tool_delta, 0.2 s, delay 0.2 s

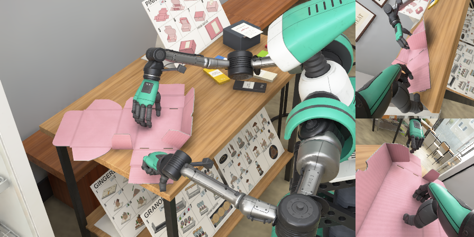R -151 1023 1306, -1 100 0, -37 0 -93, 51, tips 23 13 124, 21 79 125, 3 79 125, -12 79 122, -28 81 109. L -123 1029 1017, -28 95 10, 26 18 -95, 26, tips 16 -19 106, 16 -75 108, 7 -44 74, -10 -40 66, -21 -39 60. Base. Camera 1040, -4 62 79, 100 6 0

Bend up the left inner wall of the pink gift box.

R498498523500501499485t488505500i502499501m501499501r500500500l500500500 L500501512500500500501t500500500i500500500m500500500r500500500l500500500 B500500500
